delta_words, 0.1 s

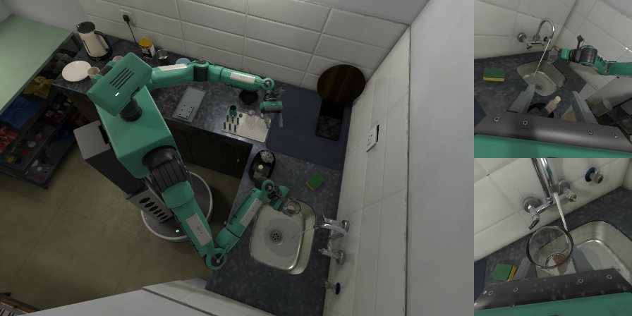R 316 1163 277, 73 57 -38, -54 15 -83, 59. L 233 1050 680, 17 34 -92, -91 -30 -28, 68. Base. Camera 2223, 3 91 42, 100 -4 0

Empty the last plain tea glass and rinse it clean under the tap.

R right 6 down 41 near 11 tipaway 13 cw 4 tipright 7 close 10 L near 1 B500500500
